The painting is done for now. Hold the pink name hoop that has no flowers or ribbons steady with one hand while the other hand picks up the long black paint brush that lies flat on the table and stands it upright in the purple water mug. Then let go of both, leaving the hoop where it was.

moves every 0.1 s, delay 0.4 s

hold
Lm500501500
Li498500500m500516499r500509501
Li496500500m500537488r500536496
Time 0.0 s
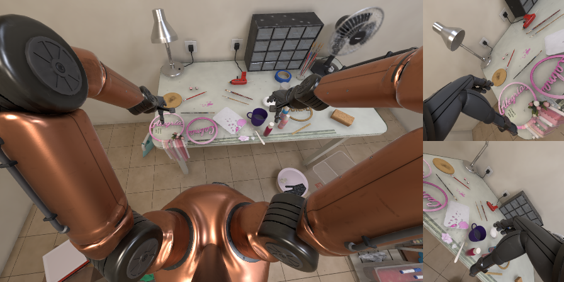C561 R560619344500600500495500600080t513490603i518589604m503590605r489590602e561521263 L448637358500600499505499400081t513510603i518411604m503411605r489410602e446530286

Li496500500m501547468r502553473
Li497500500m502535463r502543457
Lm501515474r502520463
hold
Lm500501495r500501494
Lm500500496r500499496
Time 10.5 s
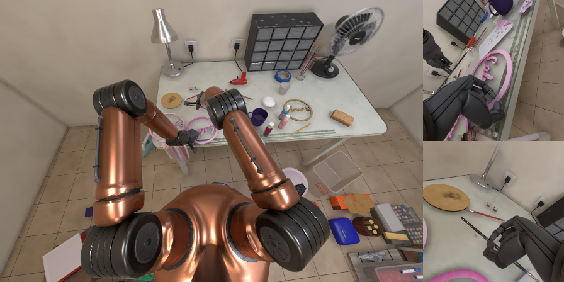C561 R484677405471595508510494599000t515530590i516543592m505537555r491536549e510587321 L477696355500600500452501412004t515474590i516454591m505463553r491464547e443577320

R541469496499504516500
R544472496500504516500
R546475495499504516500
R548478494499503516500
R549480495499503516500t503507496 L499503499
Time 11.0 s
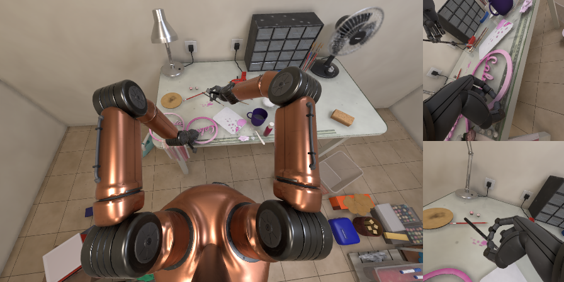C561 R503658402446583511519499598000t514530591i521542591m505537553r491536547e553573323 L477696355500600500452501412004t515474590i516454591m505463553r491464547e443577320

R550484494499504516500
R550486494499504515500
R551489494500504515500 L500502499
R550492494500504515500
R541494494499504513500 L500503499
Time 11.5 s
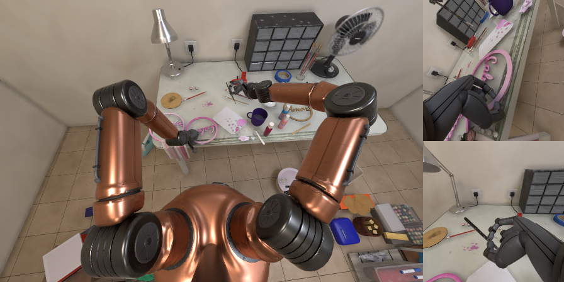C561 R528645399425564516525506597000t514530591i521542591m505537553r491536547e586576310 L477696355500600501452501412004t515474590i516454591m505463553r491464547e442577320

R529496496499502509500
R516499498500501505500 L499503499
R506500500
hold
L499502499
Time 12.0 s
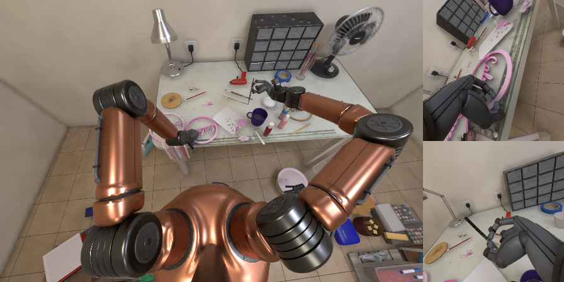C561 R552639395412543521530513595000t514530591i521542591m505537553r491536547e604586295 L477696355500600501452501412004t515474590i516454591m505463553r491464547e442577320

hold
L499503499
hold
R499501500
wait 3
R501497499
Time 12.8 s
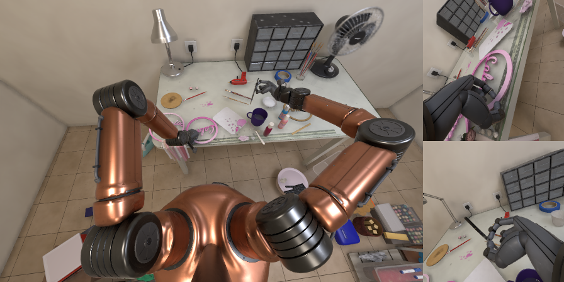C561 R555638395411541522530514595000t514530591i521542591m505537553r491536547e606589293 L477696355500600501452501412004t515474590i516454591m505463553r491464547e442577320

R502493497
R506489492
R510487488
R514490483
R517496480
R519500478
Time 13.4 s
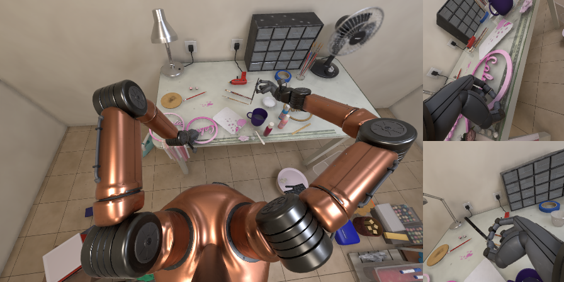C561 R555637394411541522530514595000t514530591i521542591m505537553r491536547e607587292 L477696355500600501452501412004t515474590i516454591m505463553r491464547e442577320

R518503479
R514511483 L499502499
R508519489500500499500
R498524494500501495500 L499503499
R490525498501501491500
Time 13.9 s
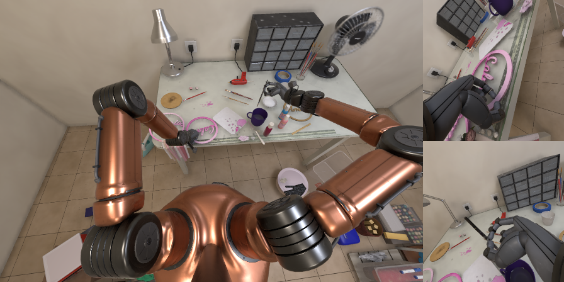C561 R563634385411541522530514594000t514530591i521542591m505537553r491536547e612583282 L477696355500600501452501412004t515474590i516454591m505463553r491464547e442577320

R486525500501501489500
R486526500501502489500
R488526500501502489500
R489525500501502490500
R491523500501502491500
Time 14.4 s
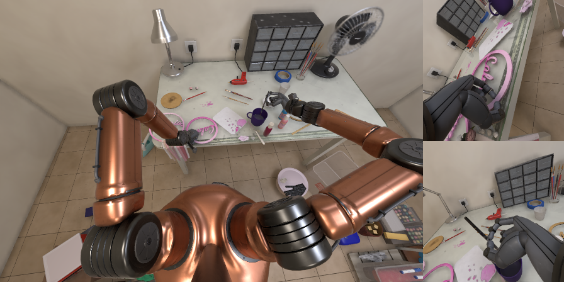C561 R564644379415547523532511594000t514530591i521542591m505537553r491536547e615588278 L477696355500600501452501412004t515474590i516454591m505463553r491464547e442577320

R493519501501501492500
R495513501500501494500
R496508500
R498504500500500498500
R500501500500500499500
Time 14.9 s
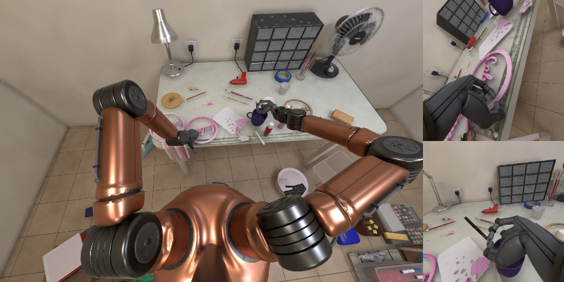C561 R559658379426562527536503593000t514530591i521542591m505537553r491536547e613593283 L477696355500600501452501412004t515474590i516454591m505463553r491464547e442577320

hold
R500500500
Rt503506497i497495497
Rt501502499i498498499
R500501500t500499500i501501500
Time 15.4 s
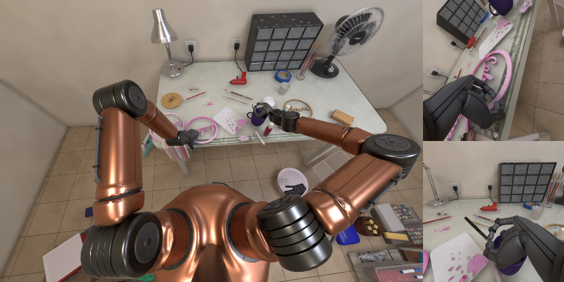C561 R557662380430566527537500593000t514530591i521542591m505537553r491536547e612595285 L477696355500600501452501412004t515474590i516454591m505463553r491464547e442577320

Rt500497500i502503500
Rt500494500i503505500
Rt499488499i501517500m500499504r500499503
R500499500t499491500i496516500m500499506r500499504 Lt499498499i500504498
R504497499i494511500m500499506r500499504 Lt500499500i500501500
